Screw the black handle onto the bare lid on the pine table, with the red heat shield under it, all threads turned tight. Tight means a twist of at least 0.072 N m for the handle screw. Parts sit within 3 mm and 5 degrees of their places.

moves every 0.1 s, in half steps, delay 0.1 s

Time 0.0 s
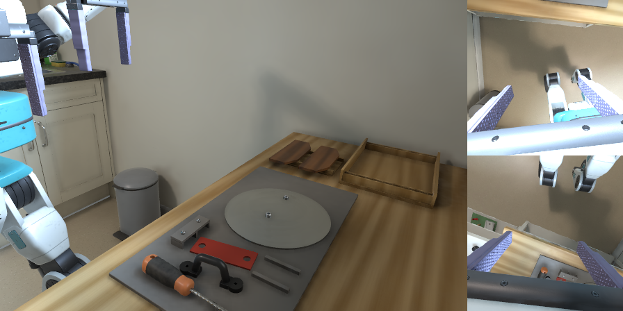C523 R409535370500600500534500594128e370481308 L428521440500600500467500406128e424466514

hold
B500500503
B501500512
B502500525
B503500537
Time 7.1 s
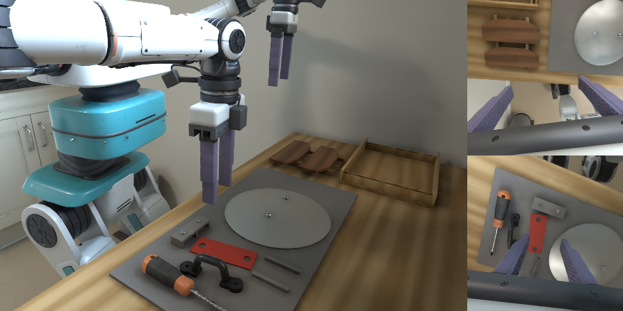C523 R496574376500600500538500593061e442502324 L537532472499600500464500407128e510478542

R515574473e498530498 L514506505e498500500
R507552486
R502528496
hold
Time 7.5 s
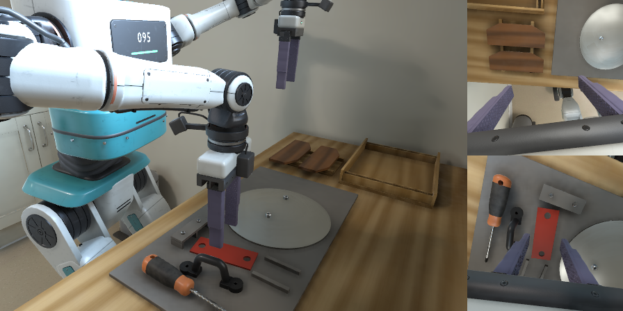C523 R498588371500600500538500593061e441507323 L539533473500600500464500407128e510478542

hold
hold
hold
hold
R500512500500502500500
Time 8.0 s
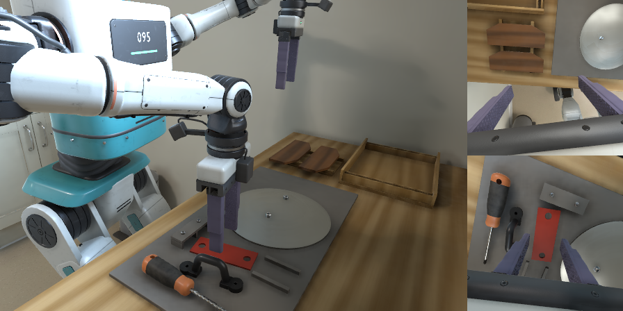C523 R498589371500600500538500593061e441507323 L539533473500600500464500407128e510478542

R502526500
R502530500
R500526500
R500522500
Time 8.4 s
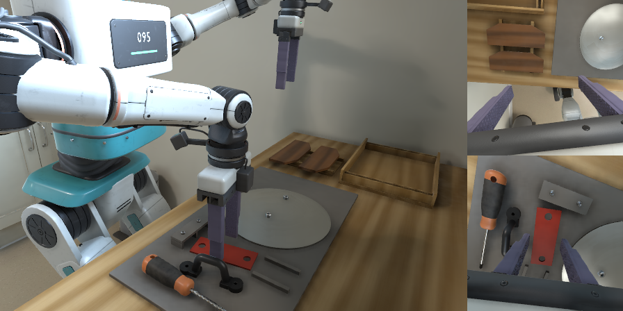C523 R498594371500600500539500592061e442510324 L539533473500600500464500407128e510478542

R498520500
R498514500
hold
hold
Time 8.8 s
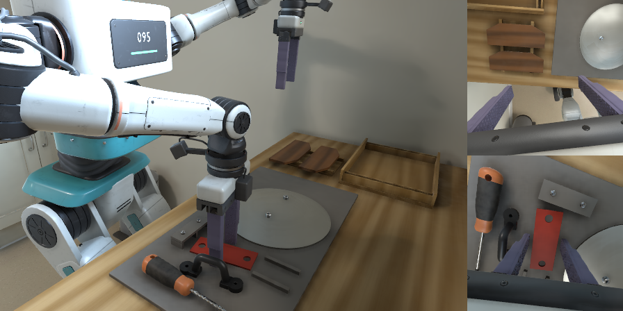C523 R498597371500600500539500592061e442511324 L539533473500600500464500407128e510478542

R502500500500500500460
R502500500500500500460
R500498500500500500460
hold
R500500500
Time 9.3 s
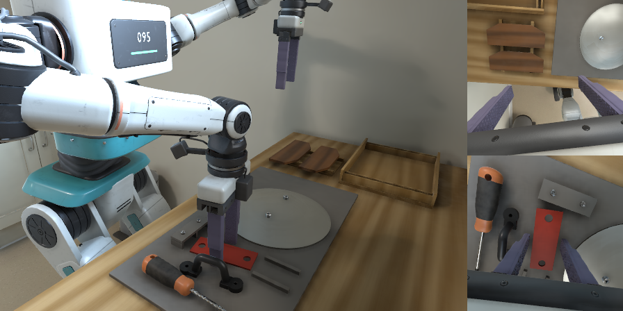C523 R498597371500600500539500592048e442511324 L539533473500600500464500407128e510478542

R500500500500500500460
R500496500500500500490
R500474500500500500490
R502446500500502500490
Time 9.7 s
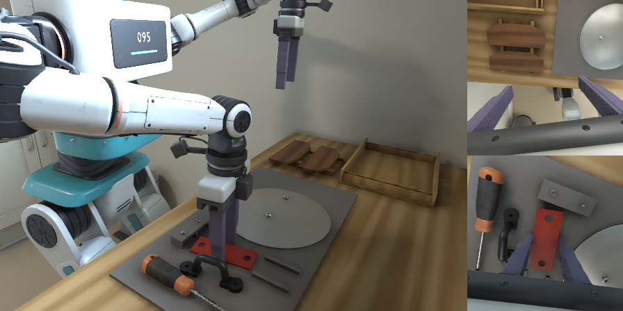C523 R498595371500600500539500592047e442510324 L539533473500600500464500407128e510478542

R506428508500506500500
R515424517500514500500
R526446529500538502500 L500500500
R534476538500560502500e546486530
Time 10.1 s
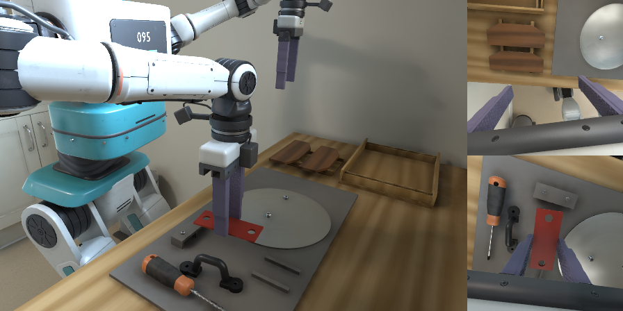C523 R502580374500600500552500585047e445504325 L539533473500600500464500407128e510478542

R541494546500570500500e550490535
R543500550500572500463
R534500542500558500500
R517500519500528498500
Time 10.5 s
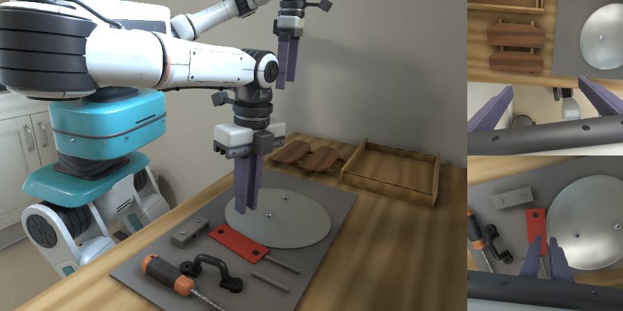C523 R510579384499600500587501550000e456503334 L539533473500600500464500407128e510478542

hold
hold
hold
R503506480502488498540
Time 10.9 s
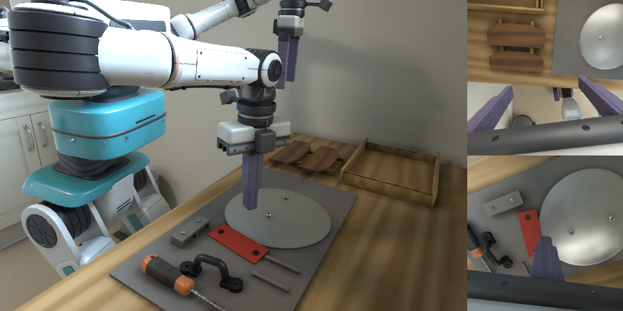C523 R511579385500600500588500547000e456503334 L539533473500600500464500407128e510478542

R506514458504474494540
R507520442508462492540
R509524437508456492540
R507530454504470494540
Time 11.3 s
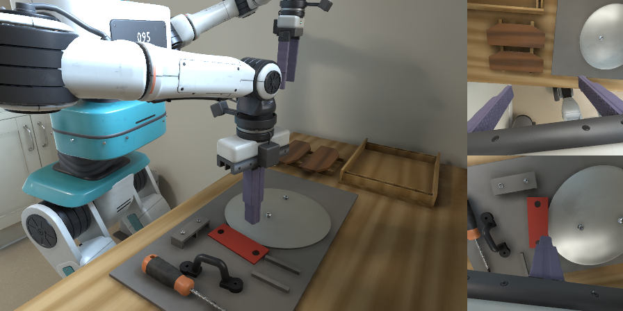C523 R512583373505600505573493568015e448506327 L539533473500600500464500407128e510478542

R503534476502486496539
R502522492
hold
hold
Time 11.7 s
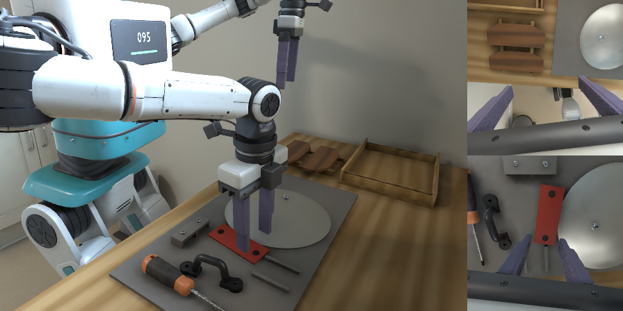C523 R512588370506600506568491573054e446509326 L539533473500600500464500407128e510478542

R502512502
R502524502500498500500
R502528502
R500526502
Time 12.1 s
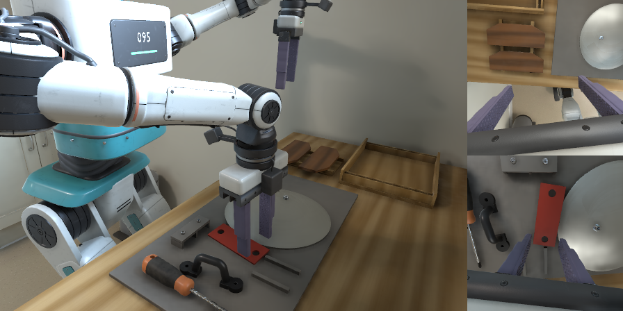C523 R513592370506600506568491573054e447511326 L539533473500600500464500407128e510478542

R500522502
R502520502
hold
hold
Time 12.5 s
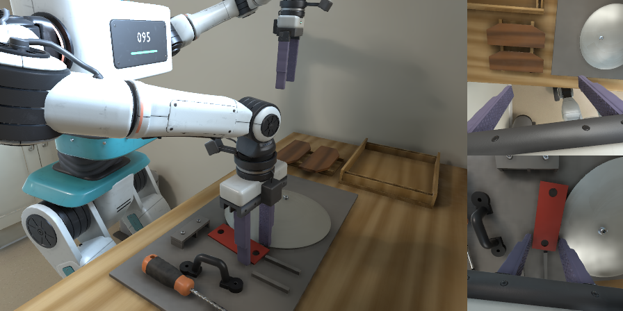C523 R513596371506600506568491573054e447513327 L539533473500600500464500407128e510478542

hold
R500500500
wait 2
R500502500500500500460
R500502500500500500460
R500502500500500500460
hold
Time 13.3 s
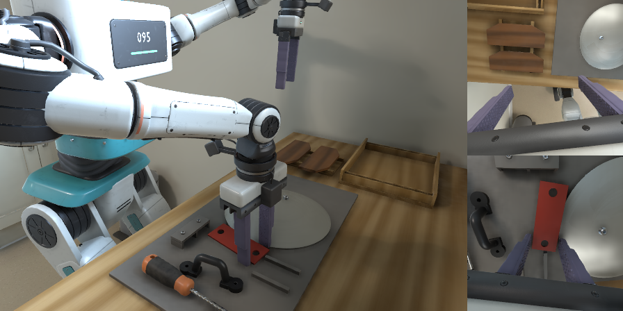C523 R513596371506600506568491573053e447513327 L539533473500600500464500407128e510478542

R500500500500500500460
R500500500500500500490
R500496500500500500490
R500476500500500500490
R500450502500502500500
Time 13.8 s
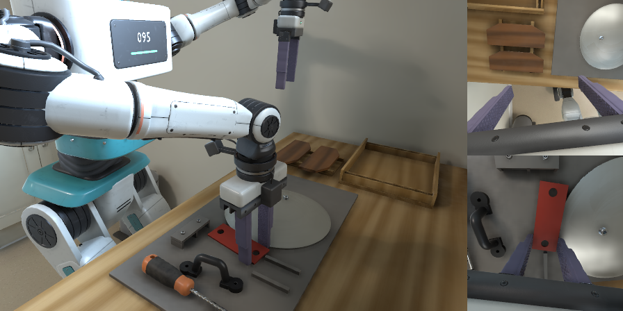C523 R513596371506600506568491573048e447512327 L539533473500600500464500407128e510478542

R502430508500504502500
R507424516500512502500
R511448525500534504500e521468515
R514476531498556504500
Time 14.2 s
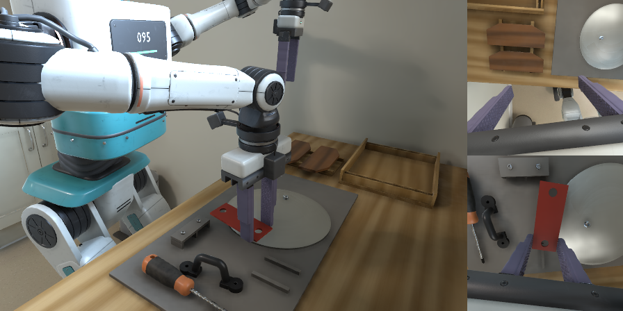C523 R514581373506600506574492567048e449505328 L539533473500600500464500407128e510478542

R516492537498568506500
R516498541500568504500
R518500543500568504500
R519500545500568504500
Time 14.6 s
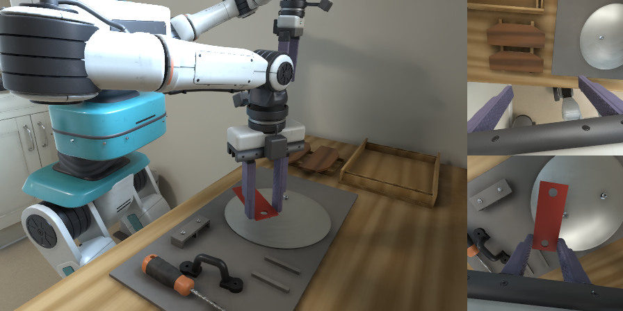C523 R518579381504600502597496523048e458504335 L539533473500600500464500407128e510478542

R519502545500568504500
R516504543498568504500
R514510537500564504500
R514518531500556504500
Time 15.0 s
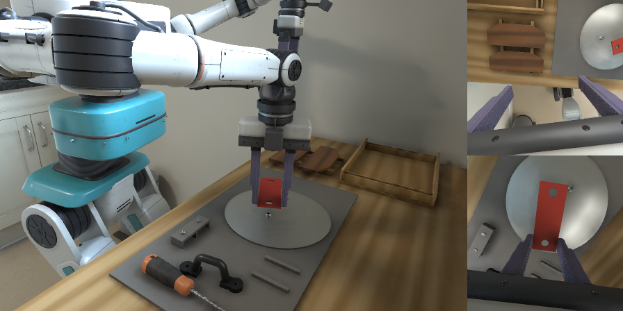C523 R522580391501600500596499472048e465504343 L539533473500600500464500407128e510478542

R509532522500534502500
R505538512
R502526504
hold
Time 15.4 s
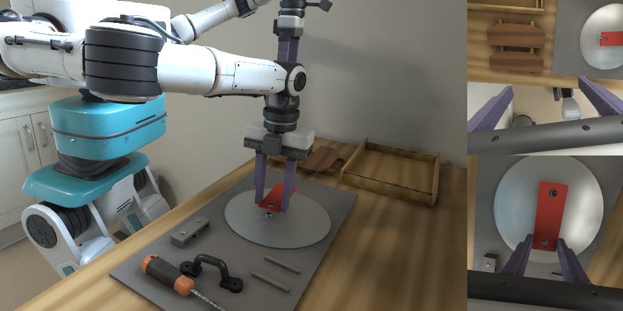C523 R524587395499600500588501452048e468508346 L539533473500600500464500407128e510478542

hold
hold
R496502500500508500500
R492506500498516500500
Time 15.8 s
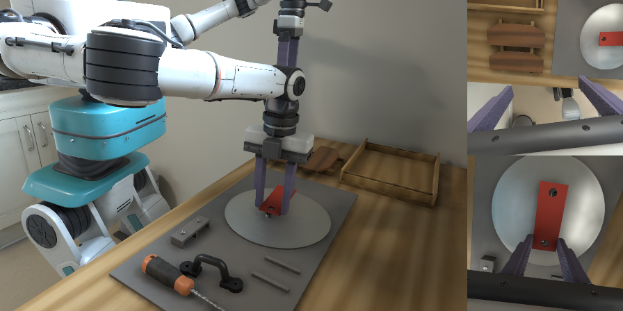C523 R523587395500600500587500450048e468508346 L539533473500600500464500407128e510478542

R494512500498512500500
R498516500500506500500
R500518500
R500516500e502498502
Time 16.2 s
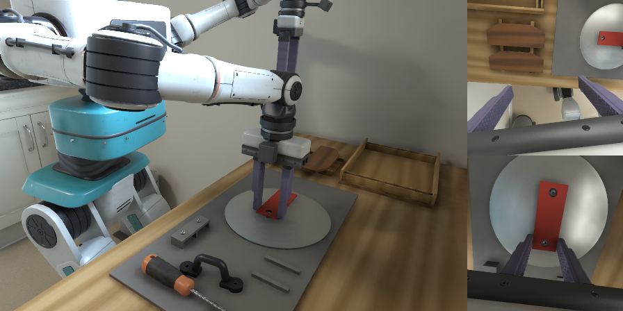C523 R522590395499600500584500445048e468510346 L539533473500600500464500407128e510478542

Re502496504 Le502504500
R500502500
hold
hold
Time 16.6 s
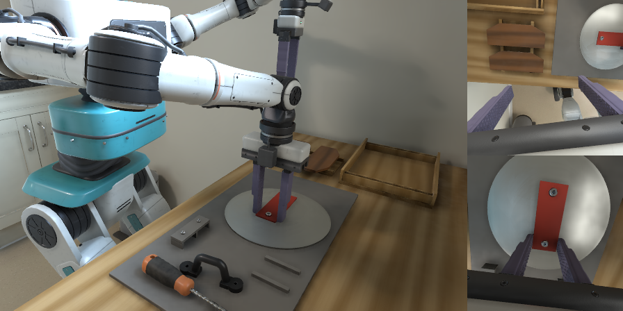C523 R522591395500600500584500445048e468509346 L539533473500600500464500407128e510478542

R500500500500500500517
hold
hold
hold
R500496500
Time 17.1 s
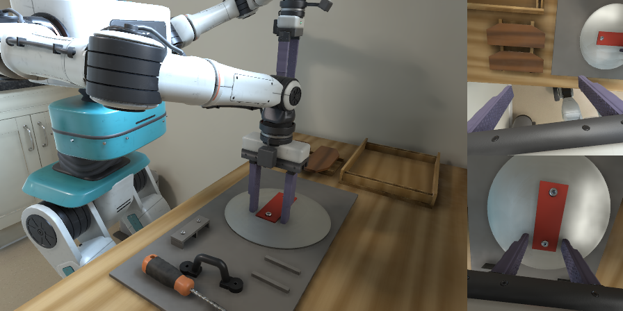C523 R522591395500600500584500445065e468509346 L539533473500600500464500407128e510478542

R500476500
R498456496500502500476
R489448483500516500500
R478452469500530502500
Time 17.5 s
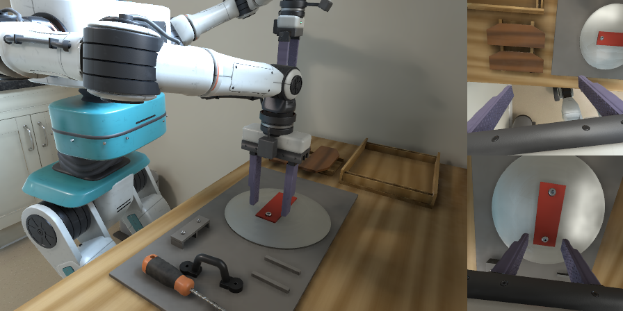C523 R521583394500600500581500441065e466505344 L539533473500600500464500407128e510478542

R465470454500546502500
R457488442500558500500
R454496436500564500500
R454498436500564502500
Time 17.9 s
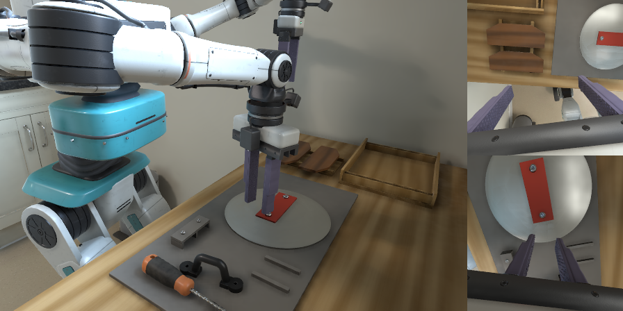C523 R513579382500600500550500413041e456502333 L539533473500600500464500407128e510478542

R454498436500562502500
R454498436500562500500
R454498436498564500500
R454498436498564502500e440494467
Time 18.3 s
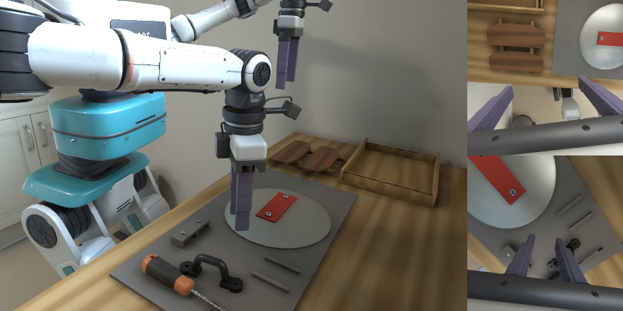C523 R502579368500600500503500400041e442502324 L539533473500600500464500407128e510478542

R454498436500564502500e432494468
R457500440500560500500e436500473
R470514460500540500500e455506482
R485524479500520502500
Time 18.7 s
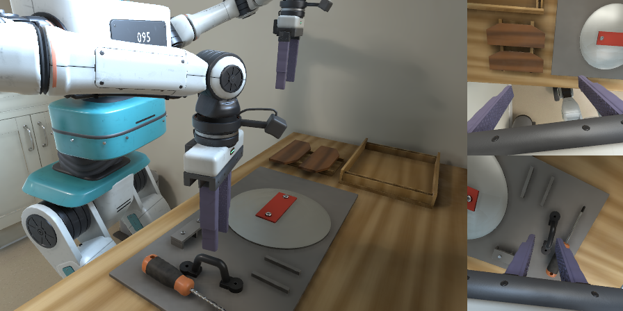C523 R493580356501600501462501407041e429502318 L539533473500600500464500407128e510478542

R494520492500508502500
hold
hold
hold
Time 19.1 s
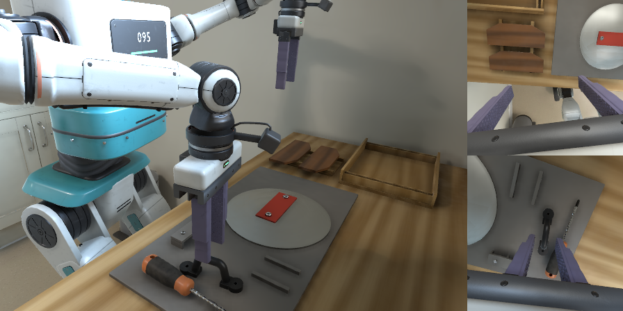C523 R492582355500600501459501409041e428503318 L539533473500600500464500407128e510478542

R502516500498500500500
R502532498
R502534500
R502528500
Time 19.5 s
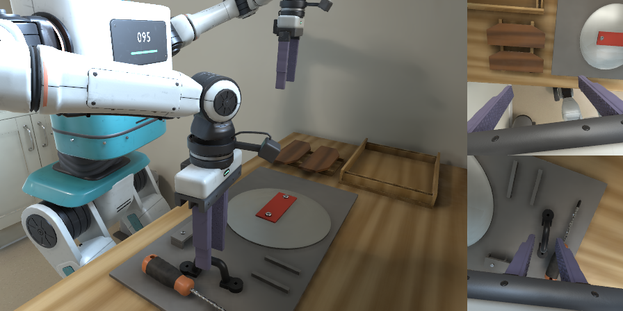C523 R493587355500600500459500409041e429505318 L539533473500600500464500407128e510478542

R500516500
hold
R500500500
hold
R500500500498500500460
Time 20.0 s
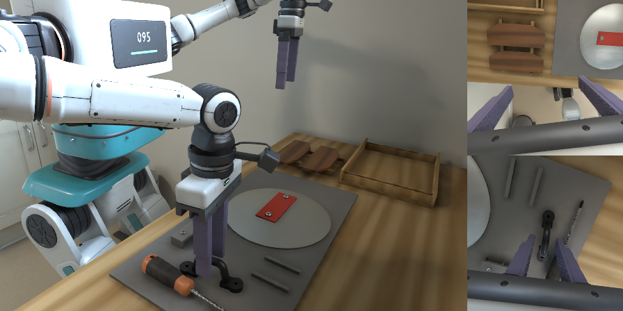C523 R493589355500600500459500409041e429506318 L539533473500600500464500407128e510478542

hold
hold
hold
hold
